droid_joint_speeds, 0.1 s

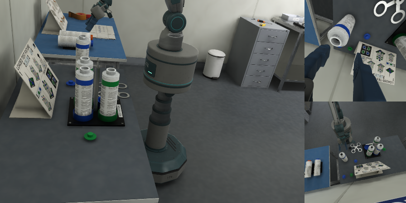R joints 14 13 126 1 12 0, 539 -126 1091, 47 -11 -88, 25 97 1, 66. Torso joints 254. Base. Camera 1080 1515 1584, -48 -74 -48, -87 47 15

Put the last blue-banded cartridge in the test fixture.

[0.27, 0.25, -0.13, -0.19, -0.09, 0.25, 0.27, 0.000, 0.000, 0.000, 0.00]
